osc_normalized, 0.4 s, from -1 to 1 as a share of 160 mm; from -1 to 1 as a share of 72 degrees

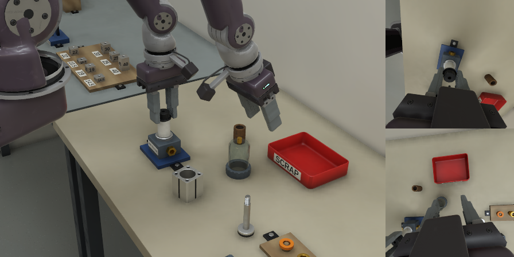R 509 -305 1010, 39 -10 -92, -25 -97 0, 53. L 461 -81 956, 1 -1 -100, 96 -30 1, 32. Base. Camera -362 -850 1587, 66 55 -51, 64 -77 0

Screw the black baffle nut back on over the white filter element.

[-0.002, 0.000, 0.001, 0.000, 0.000, 0.000, -0.14, 0.001, 0.000, -0.001, 0.010, -0.007, -0.664, 0.98, 0.000, 0.000, 0.000]
